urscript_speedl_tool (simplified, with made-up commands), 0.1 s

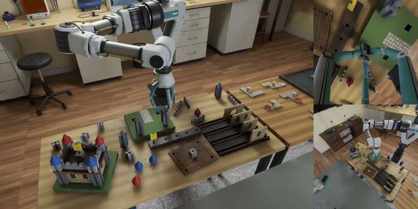R 12 618 748, 0 100 0, -35 0 94, 24, tips 0 -15 198, 18 9 199, -18 9 199. Base. Camera 720, -2 61 79, 100 4 0

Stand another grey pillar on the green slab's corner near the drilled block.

speedl(in_tool([-0.005, -0.018, 0.021, -0.18, 0.02, -0.09]), a=5)
rq_move(241)
set_thumb([0.000, 0.000, 0.000])
set_index([0.000, 0.000, 0.000])
set_middle([0.000, 0.000, 0.000])
set_base([0.000, 0.000, 0.00])
